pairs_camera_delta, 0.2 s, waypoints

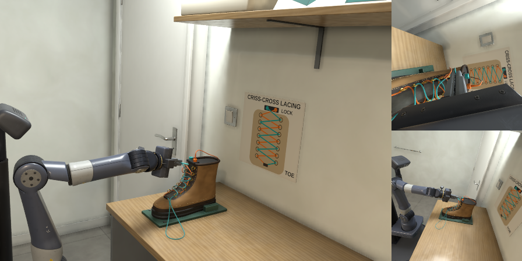R -69 124 1461, 58 9 81, 18 -98 -2, 1. Base. Camera 642, 6 -98 -21

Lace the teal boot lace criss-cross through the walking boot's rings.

position x=+7 y=+6 z=+1 rotation rx=+0.0 ry=+0.6 rz=+0.2 grip=-1
